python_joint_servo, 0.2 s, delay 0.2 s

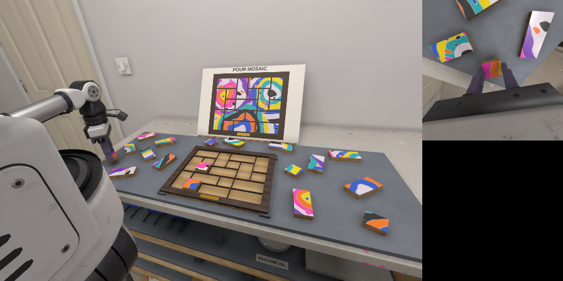R joints -94 96 84 95 83 96 48, 608 382 53, -1 0 -100, -76 -64 1, 37. Torso joints 572. Base. Camera 194 -193 389, 81 35 -47, 35 -93 -9
arm.servo_j([-1.638, 1.683, 1.461, 1.656, 1.446, 1.677, 0.839])
arm.gripper.move(0.037)
torso.move(0.572)
base.move(0.000, 0.000, 0.000)

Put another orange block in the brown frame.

arm.servo_j([-1.572, 1.686, 1.399, 1.795, 1.416, 1.718, 1.131])
arm.gripper.move(0.028)
